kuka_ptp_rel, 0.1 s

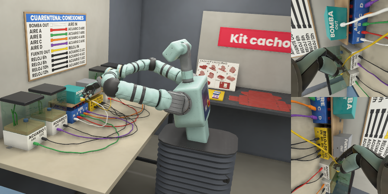R joints 111 43 -82 93 92 -123 87, 622 -131 1004, 14 -68 -72, 98 19 0, 0, tips 13 31 104, 14 48 105, 6 37 56. L joints 107 52 -79 98 90 -123 83, 623 192 1008, 11 69 -71, -99 16 0, 0, tips 13 -32 104, 14 -48 105, 5 -37 56. Torso joints 163. Base. Camera -149 1464 1501, 29 -91 -30, -94 -33 7

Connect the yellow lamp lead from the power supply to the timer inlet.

R: PTP_REL {A1 -1.40, A2 1.40, A3 1.26, A4 2.03, A5 -3.17, A6 3.37, A7 -4.25}
L: PTP_REL {A1 -0.39, A2 -0.97, A3 0.98, A4 0.76, A5 -1.76, A6 2.34, A7 -2.85}
